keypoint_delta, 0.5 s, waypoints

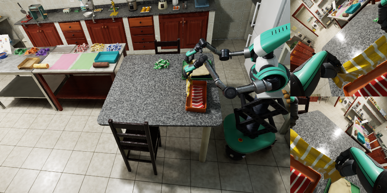R 292 1029 1532, -2 100 1, -99 -2 16, 0, tips 17 46 121, 22 59 125, 3 58 125, -13 53 122, -28 55 109. L 245 1029 1323, -5 100 1, 96 5 -27, 0, tips 15 -54 119, 20 -60 126, 3 -57 125, -13 -52 121, -27 -53 109. Base. Camera 2109, -9 68 73, 99 13 0

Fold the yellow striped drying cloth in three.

R500501502499499499499499499t503527484i498481492m501490495r500500500l500500500 L500500502499500499499501499t505479486i499524490m502510495r500500500l500500500 B462553498
